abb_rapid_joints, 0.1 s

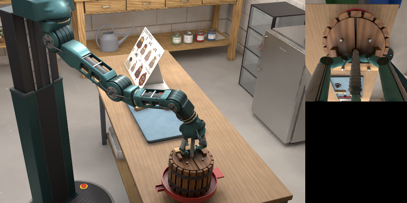R joints -4 59 45 17 -70 161, 700 87 207, -7 5 -100, -91 -42 4, 28, tips 0 -20 150, 16 9 150, -24 14 153. Torso joints 702. Base. Camera 1268 -958 1143, -50 69 -52, 80 60 2
MoveAbsJ [-4.4,59.0,45.0,16.6,-69.6,160.5], vmax, fine, tool0;
g_MoveTo 27.5;
Set_thumb [0.0,-19.7,149.6];
Set_index [15.9,9.2,149.8];
Set_middle [-24.4,14.1,152.7];
Set_torso [702.0];
Set_base [0.0,0.0,0.0];

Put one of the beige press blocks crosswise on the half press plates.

MoveAbsJ [-4.5,59.0,44.6,16.6,-69.2,160.4], vmax, fine, tool0;
g_MoveTo 12.7;
Set_thumb [0.0,-22.2,150.6];
Set_index [15.9,9.2,149.3];
Set_middle [-15.4,9.1,149.2];
Set_base [-0.2,0.0,0.0];
